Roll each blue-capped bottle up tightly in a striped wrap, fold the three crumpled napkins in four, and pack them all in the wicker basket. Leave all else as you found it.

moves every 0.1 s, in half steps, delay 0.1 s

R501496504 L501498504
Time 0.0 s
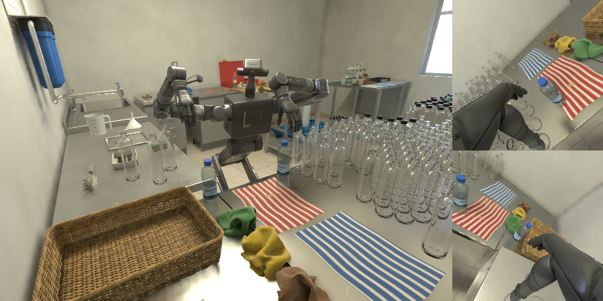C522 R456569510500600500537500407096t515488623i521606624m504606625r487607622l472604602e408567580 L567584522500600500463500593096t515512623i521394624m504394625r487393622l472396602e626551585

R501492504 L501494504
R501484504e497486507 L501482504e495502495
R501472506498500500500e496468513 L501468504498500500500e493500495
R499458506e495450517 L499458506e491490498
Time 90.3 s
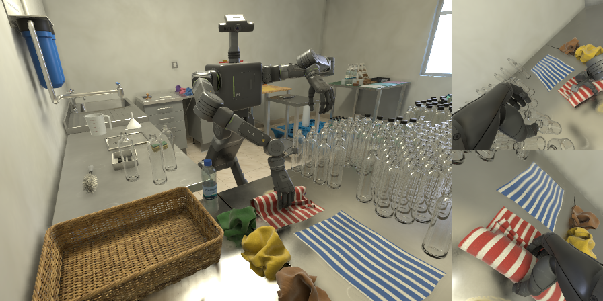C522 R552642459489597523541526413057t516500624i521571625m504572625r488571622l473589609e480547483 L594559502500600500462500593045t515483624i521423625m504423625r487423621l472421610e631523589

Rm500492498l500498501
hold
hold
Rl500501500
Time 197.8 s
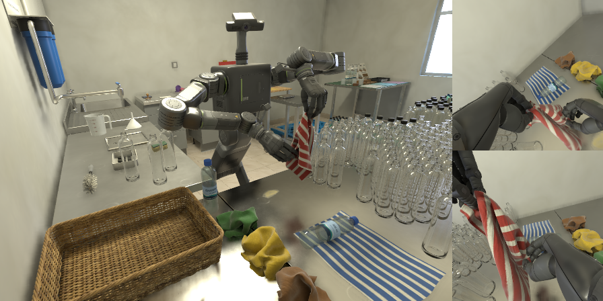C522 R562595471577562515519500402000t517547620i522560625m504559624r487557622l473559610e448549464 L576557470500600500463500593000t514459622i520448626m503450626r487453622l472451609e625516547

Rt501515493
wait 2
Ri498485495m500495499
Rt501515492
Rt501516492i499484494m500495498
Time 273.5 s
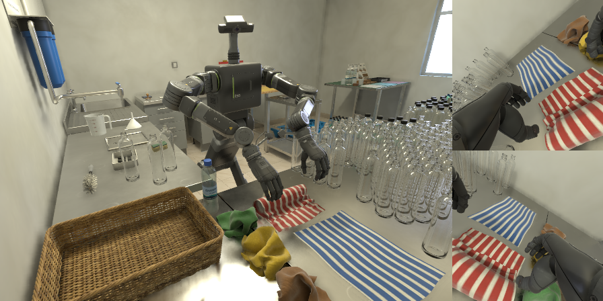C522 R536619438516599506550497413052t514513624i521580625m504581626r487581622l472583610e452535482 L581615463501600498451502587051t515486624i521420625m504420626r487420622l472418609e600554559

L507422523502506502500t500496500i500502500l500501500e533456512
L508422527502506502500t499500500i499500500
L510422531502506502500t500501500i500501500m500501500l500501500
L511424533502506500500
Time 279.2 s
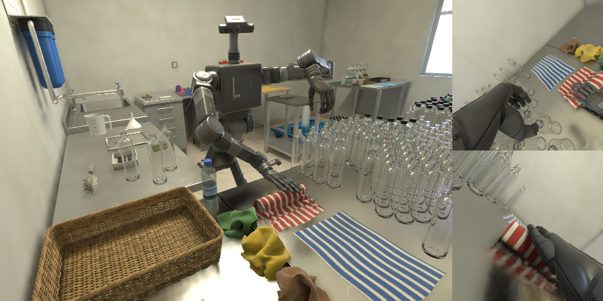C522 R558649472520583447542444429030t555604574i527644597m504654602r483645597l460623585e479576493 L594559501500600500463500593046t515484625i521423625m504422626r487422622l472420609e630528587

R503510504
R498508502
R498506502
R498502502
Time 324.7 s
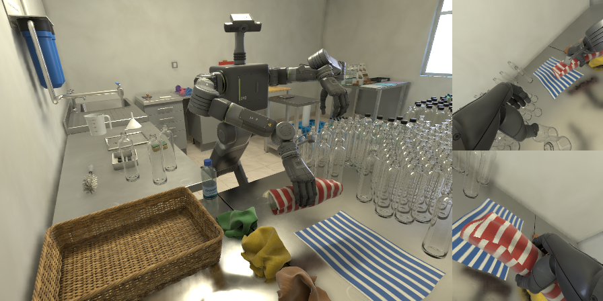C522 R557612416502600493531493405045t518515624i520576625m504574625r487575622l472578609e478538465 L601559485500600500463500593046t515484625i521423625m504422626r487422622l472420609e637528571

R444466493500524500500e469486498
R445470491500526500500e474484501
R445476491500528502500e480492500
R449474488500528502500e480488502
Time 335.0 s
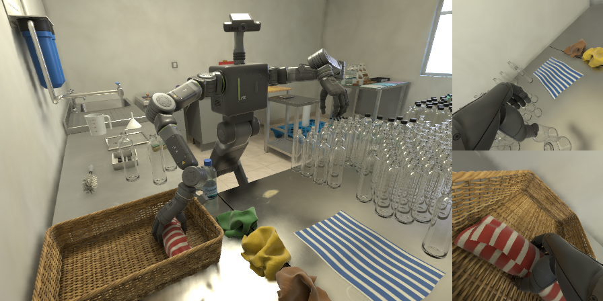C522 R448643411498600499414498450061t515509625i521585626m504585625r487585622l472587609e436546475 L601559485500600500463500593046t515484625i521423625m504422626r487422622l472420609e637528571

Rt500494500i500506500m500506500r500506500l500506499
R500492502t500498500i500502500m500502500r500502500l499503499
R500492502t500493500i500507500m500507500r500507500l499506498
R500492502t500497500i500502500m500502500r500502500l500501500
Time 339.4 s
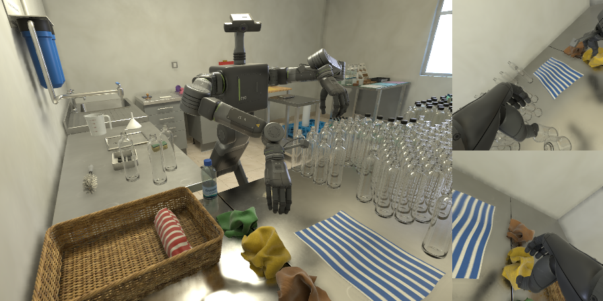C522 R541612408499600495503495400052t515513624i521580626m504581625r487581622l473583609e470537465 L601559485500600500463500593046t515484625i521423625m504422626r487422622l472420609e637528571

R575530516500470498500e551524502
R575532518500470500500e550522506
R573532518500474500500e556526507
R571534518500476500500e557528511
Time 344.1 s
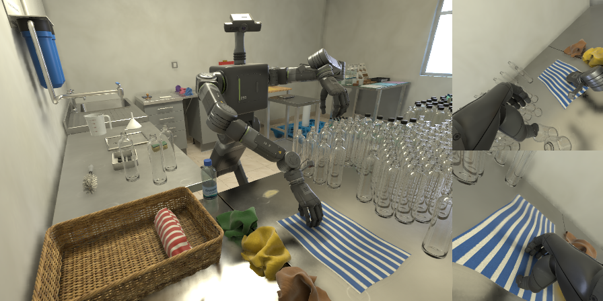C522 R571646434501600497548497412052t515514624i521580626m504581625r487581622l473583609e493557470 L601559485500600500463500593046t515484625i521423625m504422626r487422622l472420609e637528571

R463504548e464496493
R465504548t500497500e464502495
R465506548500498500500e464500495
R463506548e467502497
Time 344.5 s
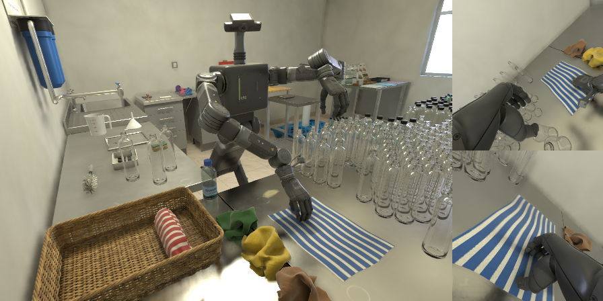C522 R564646443501600497548497412053t515512624i521580626m504581625r487581622l473583609e486555468 L601559485500600500463500593046t515484625i521423625m504422626r487422622l472420609e637527571

R463504548t500498500e469506498
R463504548e467504498
R463504548e471508500
R463504548t500499500e471506500
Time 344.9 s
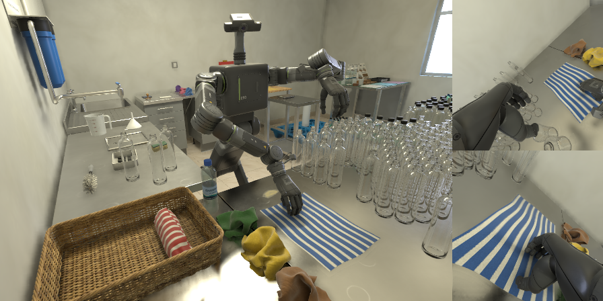C522 R558646452502600497549497413053t515512624i521580626m504581625r487581622l473583609e479555468 L601559485500600500463500593046t515484625i521423625m504422626r487422622l472420609e637528571

R463504548e472508502
R463504548e474506501
R465504548e476508503
R465504548e476508503
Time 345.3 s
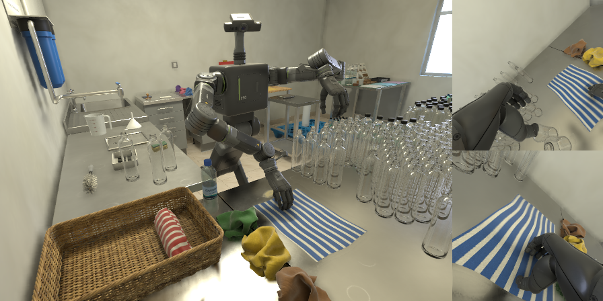C522 R551646460501600497549497413052t515513624i521580626m504581625r487581622l473583609e474556468 L601559485500600500463500593046t515484625i521423625m504422626r487422622l472420609e637528571

R466504544t500498501e478508502
R469504539e480506502
R474504534500498500500
R481506526
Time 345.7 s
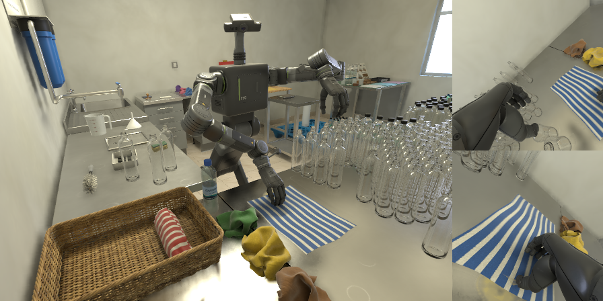C522 R546646468501600497549497413052t515514625i521580626m504581625r487581622l473583609e470557468 L601559485500600500463500593046t515484625i521423625m504422626r487422622l472420609e637528571

R487506517
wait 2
Rt500497500
hold
R491504508
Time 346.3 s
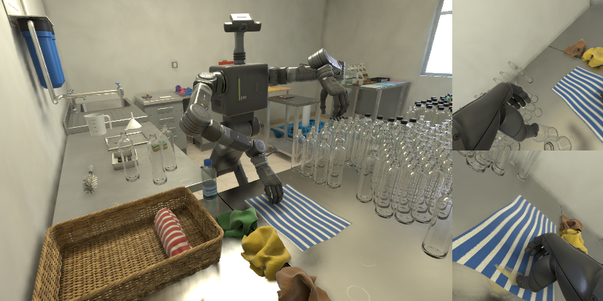C522 R544646470501600498550497413051t515514625i521580626m504581625r487581622l473583609e468557468 L601559485500600500463500593046t515484625i521423625m504422626r487422622l472420609e637528571

R485504515
R478504523t500497500
R473504530
R470504533t500497500
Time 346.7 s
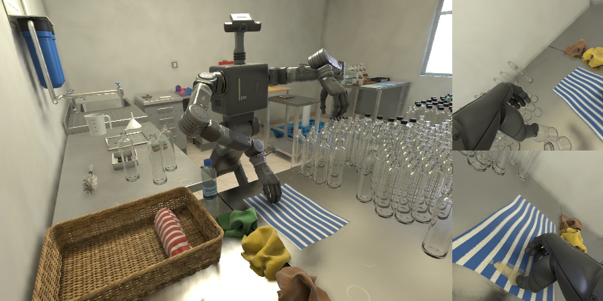C522 R542646472501600498550497413052t515514625i521580626m504581625r487581622l473583609e466558469 L601559485500600500463500593046t515484625i521423625m504422626r487422622l472420609e637528571

R470504535e487508505
R470504535e486506503
R470504535498498500500e487508505
R470504533e485510505
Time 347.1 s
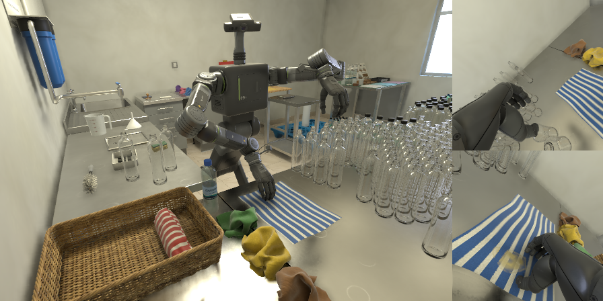C522 R537646478502600498550497413053t515513624i521580626m504581625r487581622l473583609e463559469 L601559485500600500463500593046t515484625i521423625m504422626r487422622l472420609e637528571

R473504530e487508505
R482504522
R488504513
hold
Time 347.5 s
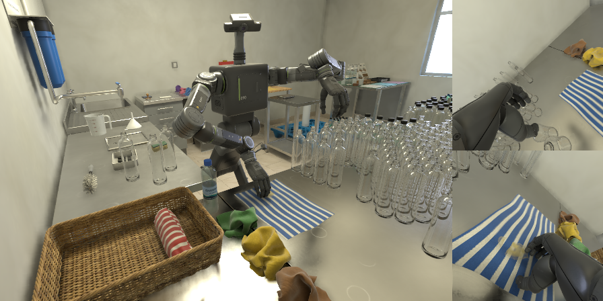C522 R533646483501600497550497414052t515513624i521580626m504581625r487581622l473583609e461560470 L601559485500600500463500593046t515484625i521423625m504422626r487422622l472420609e637528571

hold
hold
R496488503t500496500i500502500m500501500r500502500l500501500
R496470503t500494500i500504500m500502500r500503500l500503500
R500448498t500495500i500504500m500504500r500504500
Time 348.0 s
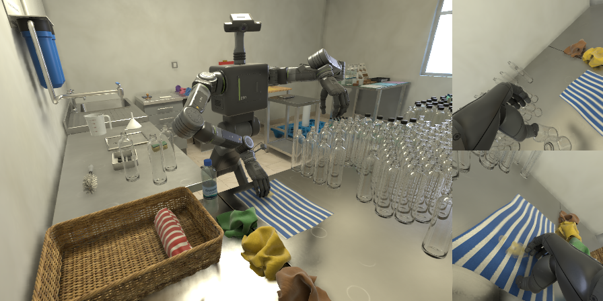C522 R532646484501600498550498414054t515512624i521580626m504581625r487581622l473583609e461560470 L601559485500600500463500593046t515484625i521423625m504422626r487422622l472420609e637528571

R499438494500500498500t500499500i500503500m500503500l500503500e484462493
R500434488t500498500i500505500m500505500r500505500
R501436484502498498500i500503500m500503500r500503500l500503500
R500438478503498495500t500495500i500506500m500506500r500506500
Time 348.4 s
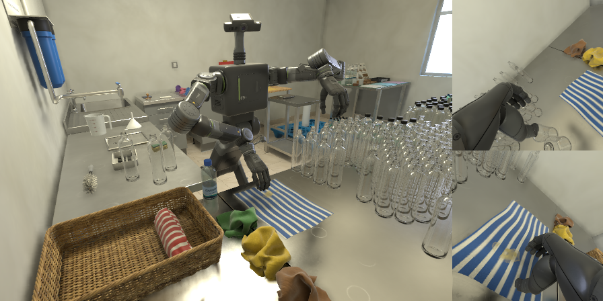C522 R532635482502600497550497414063t515508624i521585626m504585625r487586622l473587609e457553469 L601559485500600500463500593046t515484625i521423625m504422626r487422622l472420609e637527571

R498440472503498493500t500498500i500502500m500502500r500502500l500503499
R499442465503498493500t500494500i500506500m500506500r500506500l500506498
R499446464505496493500t500497500i500503500m500503500r500503500l500504498e458454506
R498448460506496491500t500493500i500506500m500506500r500506500l499507497
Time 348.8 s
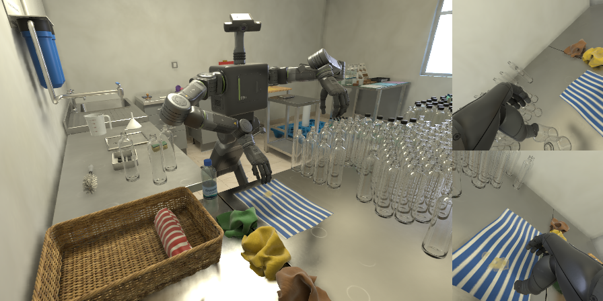C522 R532623476506600499552496414072t515503624i521590626m504590625r487591622l473590609e449545469 L601559485500600500463500593046t515484625i521423625m504422626r487422622l472420609e637528571

R498452458506496491500t500497500i500502500m500503500r500503500l499504498
R498460460504498491500t500495500i500505500m500505500r500505500l499506497
R499466465503498493500l499506498
R500480480501498496500
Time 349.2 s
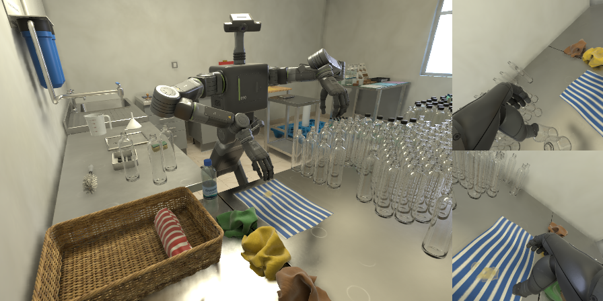C522 R532614468512599504554497416084t515497624i521596626m504596625r487597622l473593608e441538472 L601559485500600500463500593046t515484625i521423625m504422626r487422622l472420609e637528571

hold
hold
hold
hold
hold
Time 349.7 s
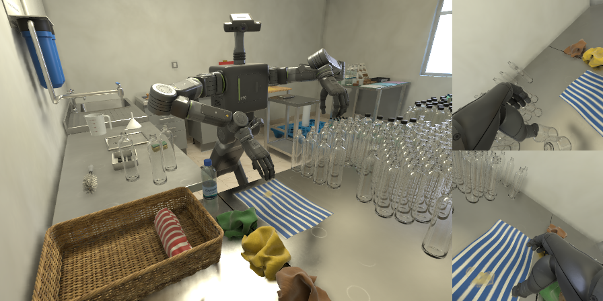C522 R532612465514599504554496416089t515495624i521599626m504598625r487599622l472599605e439537473 L601559485500600500463500593046t515484625i521423625m504422626r487422622l472420609e637528571

R501500504
hold
hold
R501498504
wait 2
B496501500
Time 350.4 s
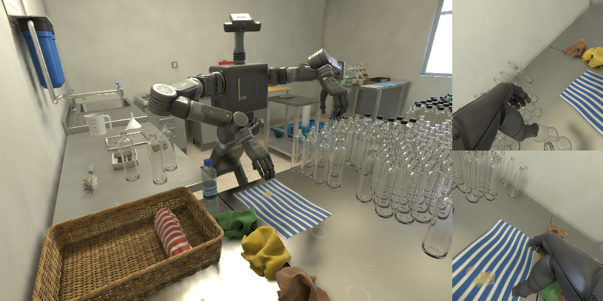C522 R532612465514599504554496416089t515495624i521599626m504598625r487599622l472599605e439537473 L601559485500600500463500593046t515484625i521423625m504422626r487422622l472420609e637528571

B484503500
R499496504500500500500 B470505500
B461506500
B462506500
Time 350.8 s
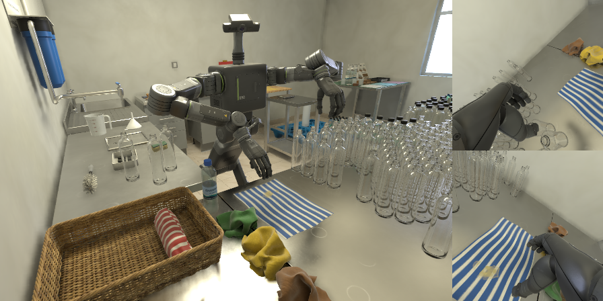C522 R529613472513599505554497416089t515495624i521599626m504598625r487599622l472599605e436537478 L598560491500600501463499593046t515484625i521423625m504422626r487422622l472420609e635528577

B473505500
hold
hold
hold
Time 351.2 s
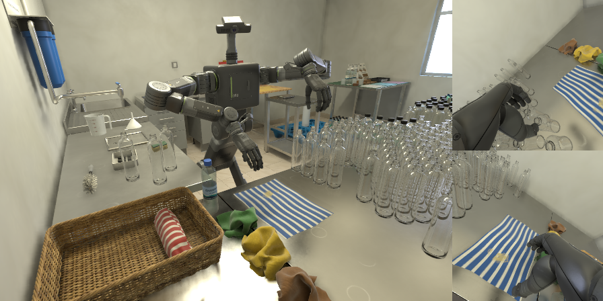C522 R524611483514599504554496416089t515495624i521599626m504598625r487599622l472599605e431537489 L592558503501600499463501593046t515484625i521423625m504422626r487422622l472420609e629528588

hold
hold
R495492513
hold
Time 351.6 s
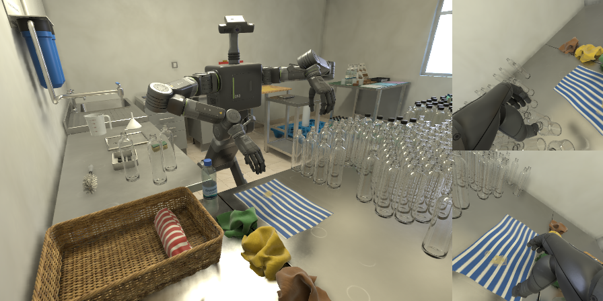C522 R525612481514599505554497416089t515495624i521599626m504598625r487599622l472599605e432537488 L593560500500600500463500593046t515484625i521423625m504422626r487422622l472420609e630528587

hold
hold
hold
hold
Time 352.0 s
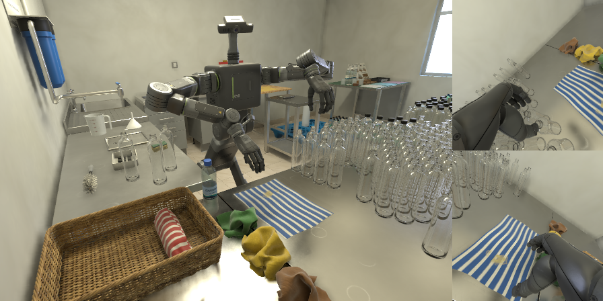C522 R525612481514599505554497416089t515495624i521599626m504598625r487599622l472599605e432537488 L593559501500600500463500593046t515484625i521423625m504422626r487422622l472420609e630528587

hold
R502496502500500498500
R507494494499500494500
R515490485500500490500
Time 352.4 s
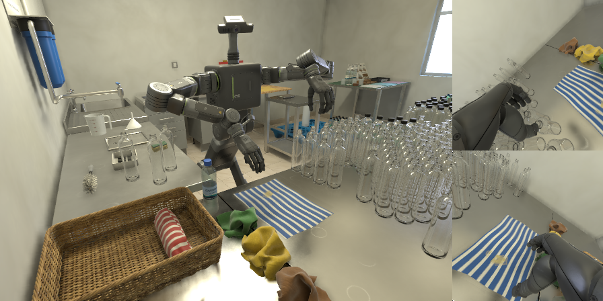C522 R525612481514599505554496416089t515495624i521599626m504598625r487599622l472599605e432537488 L593559501500600500463500593046t515484625i521423625m504422626r487422622l472420609e630528587

R520486476499500486500e500492500
R524480469498498480500
R527476464497496476500
R530470457499496474500e495496503
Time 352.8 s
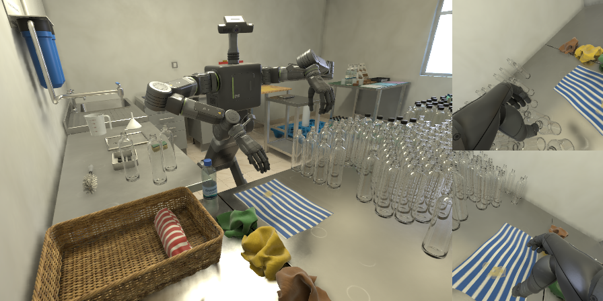C522 R530609475525597504554489417089t515495624i521599626m504598625r487599622l472599605e431536489 L593559501500600500463500593046t515484625i521423625m504422626r487422622l472420609e630528587

R529466451500494471500e496492503
R528458447500492467500e495488503
R524454448498490468500e487496507
R518450447498486468500e487496507
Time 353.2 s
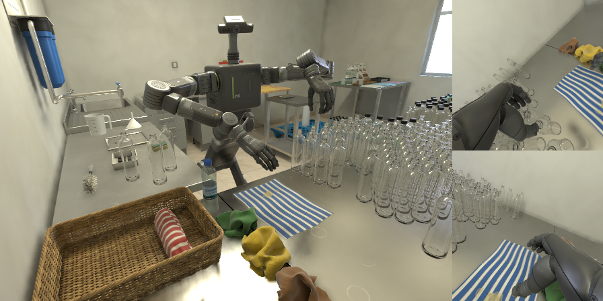C522 R537602465544590506555478419089t515495624i521599626m504598625r487599622l472599605e430535489 L593559501500600500463500593046t515484625i521423625m504422626r487422622l472420609e630528587

R510448451500484469500e487494507
R499450453500480471500e487494507
R492446459501478473500
R481448465502474477500e489490506
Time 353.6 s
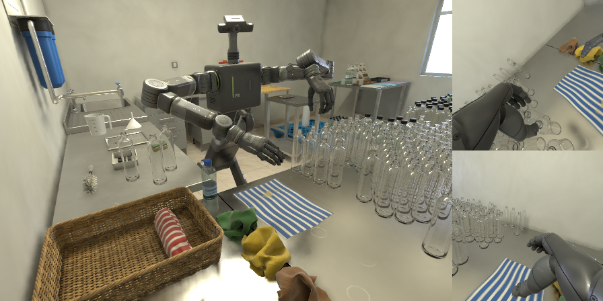C522 R539592455560579512559466426089t515495624i521599626m504598625r487599622l472599605e427534491 L593559501500600500463500593046t515484625i521423625m504422626r487422622l472420609e630527587

R468452472505472483500e491492508
R455460479506472489500e487492507
R443464483507472493500e487494507
R436468488509470496500e489494506
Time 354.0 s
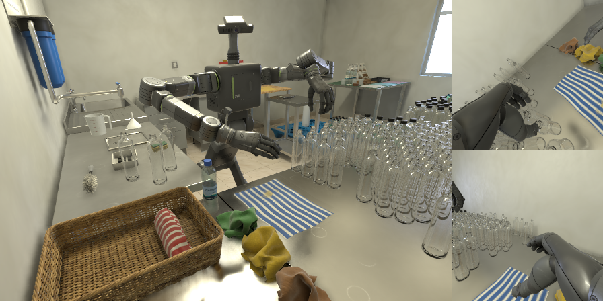C522 R532583450565572526568462437089t515495624i521599626m504598625r487599622l472599605e425532492 L593559501500600500463500593046t515484625i521423625m504422626r487422622l472420609e630528587

R427474494513470502500e489496506
R420480500514472507500e491494506
R415482503515474511500e491494506
R411484506517476513500
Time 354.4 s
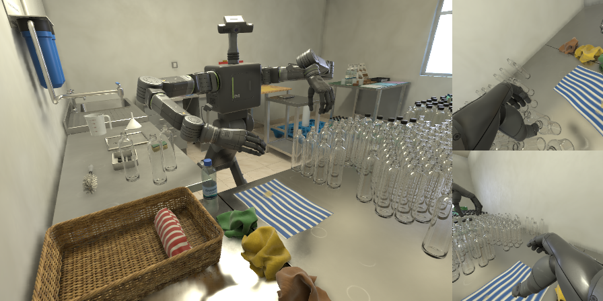C522 R516579449557570544580468449089t515495624i521599626m504598625r487599622l472599605e422531494 L593559501500600500463500593046t515484625i521423625m504422626r487422622l472420609e630528587

R410486508517478515500
R413486512517480515500
R417486513518482517500
R423488513518486517500
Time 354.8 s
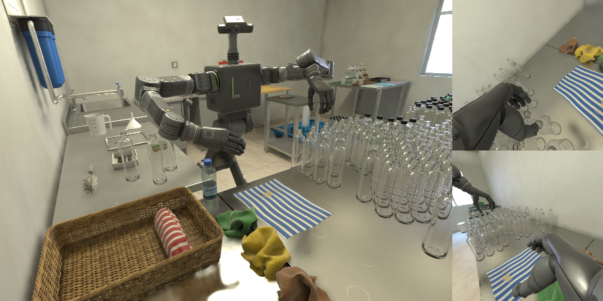C522 R498577450543568559589481458089t515495624i521599626m504598625r487599622l472599605e420530495 L593559501500600500463500593046t515484625i521423625m504422626r487422622l472420609e630528587

R429488512515488515500
R437488513515490513500
R449488512512492510500
R464490511510494508500
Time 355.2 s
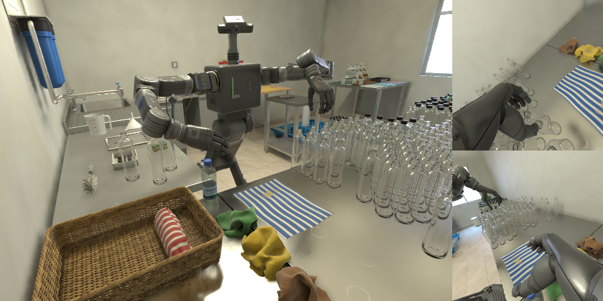C522 R483575453531565569593495463089t515495624i521599626m504598625r487599622l472599605e419529496 L593559501500600500463500593046t515484625i521423625m504422626r487422622l472420609e630528587

R473492509507494507500
R485494507
hold
hold
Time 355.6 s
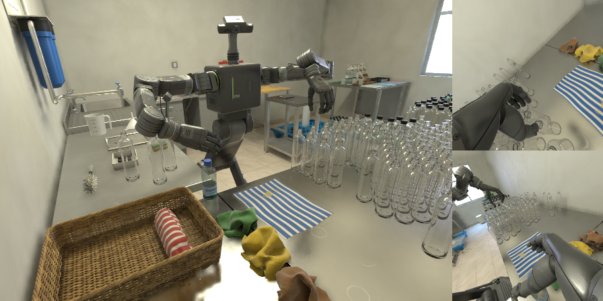C522 R478574454527563573594500466089t515495624i521599626m504598625r487599622l472599605e418529496 L593559501500600500463500593046t515484625i521423625m504422626r487422622l472420609e630528587

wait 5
R501512504t500499500m500501500r500501500l500501500
R501528504t500498500i500502500m500502500r500502499l500502499
R501542504
R500548502t500498500i500502500m500502500r500502500l500502499
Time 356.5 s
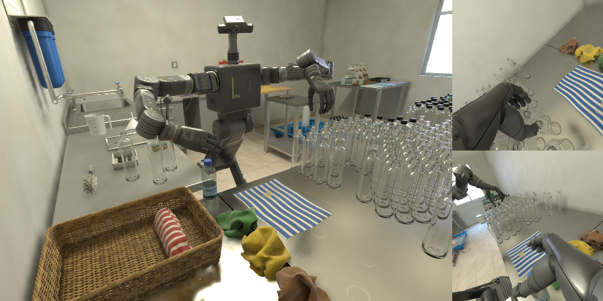C522 R478576454527563573594500466091t515494624i521600626m504599625r487600622l472600605e419530496 L593559501500600500463500593046t515484625i521423625m504422626r487422622l472420609e630528587

R500554502m500502500r500502500
R501556504t500498500i500502500m500503500r500502500l500502499
R501554504m500502500
R501552504t500499500m500502500r500502500l500501499
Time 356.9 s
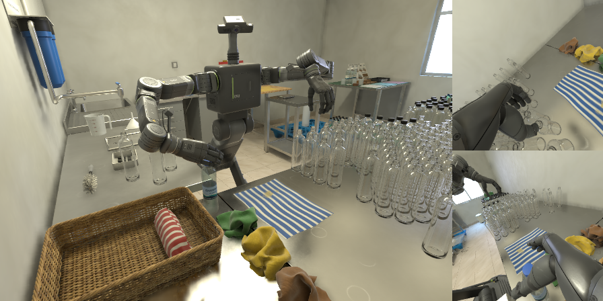C522 R478587454527563573594500466096t515492624i521602626m504602625r487602621l472601604e421533494 L593559501500600500463500593046t515484625i521423625m504422626r487422622l472420609e630528587

R500546502
R501538504i500502499
R500522502
hold
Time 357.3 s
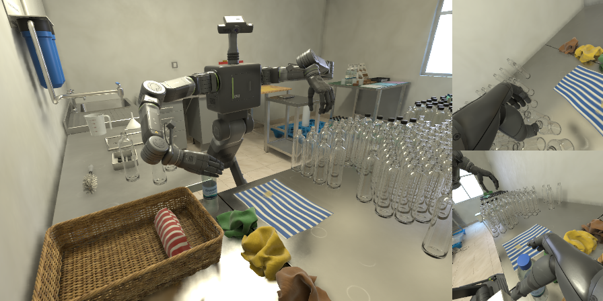C522 R478597454527563573594500466096t515491624i521601626m504604625r487604621l473599605e424536492 L593559501500600500463500593046t515484625i521423625m504422626r487422622l472420609e630528587

hold
R501496504
hold
R501504504t500501500i500503499m500499500r500499500l499503499
R501516504
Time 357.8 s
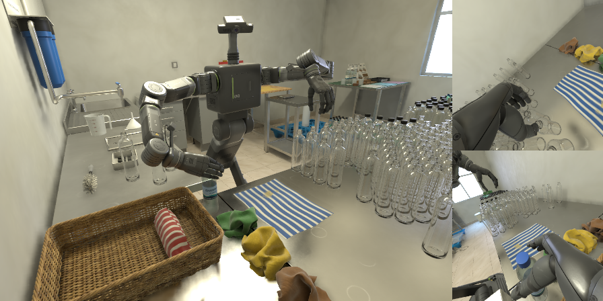C522 R478598454527563573594500466096t515491624i521599626m504604625r487604621l473599605e425537492 L593559501500600500463500593046t515484625i521423625m504422626r487422622l472420609e630528587

R500530502t500502501r500497500l499501500
R500540502t500507501i500502499m500498500
R501546504t500503500i500503499r500498500l500499500
R503548504i500501499m500496500r500498500l500499501
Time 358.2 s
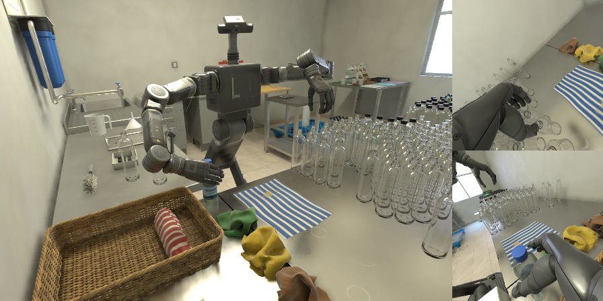C522 R478605454527563573594500466089t515496625i521598627m504602625r487601621l472600605e427540491 L593559501500600500463500593046t515484625i521423625m504422626r487422622l472420609e630528587

R500548502t500503500i500502499m500495500r500494500l500497502
R501548504t500503500i500502499m500495500
R501544504t500505500i500498498m500495500r500494500l500496502
R501538504t500504500i500497498m500495500r500496500l500498501
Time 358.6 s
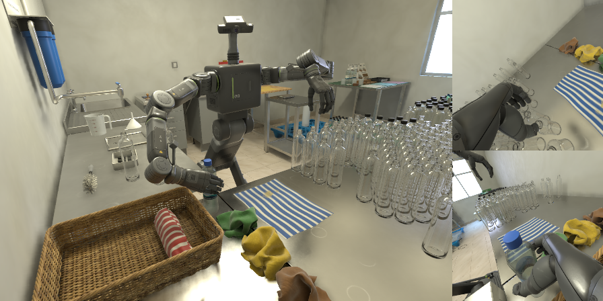C522 R478616454527563573594500466082t515499625i521595627m504596625r487596621l473595607e432546489 L593559501500600500463500593046t515484625i521423625m504422626r487422622l472420609e630528587

R500524502i500503499m500499500r500499500l500501500
R500510502t501514500i500501501m500495500r500499500l500499500
Rt500501500i500500499m500499500
R501498504t500507500i500493500m500497500
